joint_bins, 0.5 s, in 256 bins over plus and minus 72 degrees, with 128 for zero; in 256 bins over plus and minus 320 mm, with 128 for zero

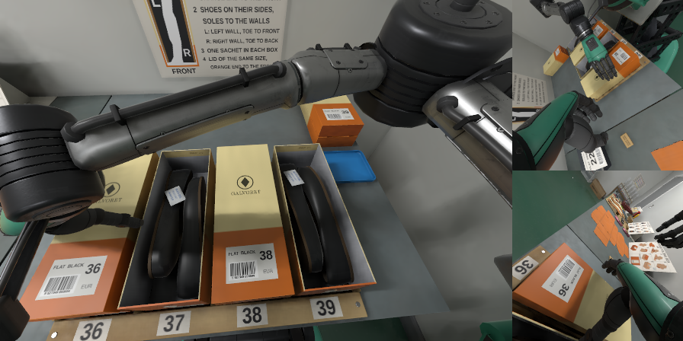R joints 110 -2 -92 110 66 -56 29, 306 243 111, 24 2 -97, 3 100 3, 96, tips 14 -27 115, 21 122 114, 4 121 116, -13 121 113, -29 118 91. L joints 68 99 -28 99 121 -105 -76, 368 467 262, 12 28 -95, -8 96 27, 30, tips 15 -24 124, 21 -69 125, 4 -69 125, -12 -70 121, -28 -72 109. Torso joints 175. Base. Head -5 41. Camera 174 -6 409, 60 -6 -80, -8 -100 2

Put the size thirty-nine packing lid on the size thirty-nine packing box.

126 159 136 139 145 126 102 255 128 128 128 128 128 128 128 128 128 128 128 128 128 128 128 128 128 128 128 128 128 128 81 128 128 128 128 128 128 128 128 128 128 128 128 128 128 128 128 128 128 128 128 128
